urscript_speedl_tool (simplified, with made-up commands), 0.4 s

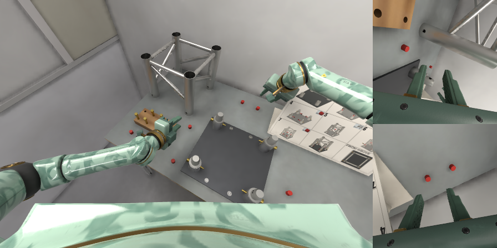R 374 486 465, 3 92 39, -79 -22 58, 42. L -35 498 330, 50 40 77, 11 -91 40, 31. Base. Head 0 57. Camera 634, 0 84 54, 100 0 0

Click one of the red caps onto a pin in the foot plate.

right: speedl(in_tool([-0.011, -0.029, 0.160, 0.04, -0.47, -0.89]), a=5)
right: rq_move(157)
left: speedl(in_tool([0.000, 0.000, 0.000, 0.00, 0.00, 0.00]), a=5)
left: rq_move(184)
set_base([0.000, 0.000, 0.000])
set_head([0.00, 0.00])
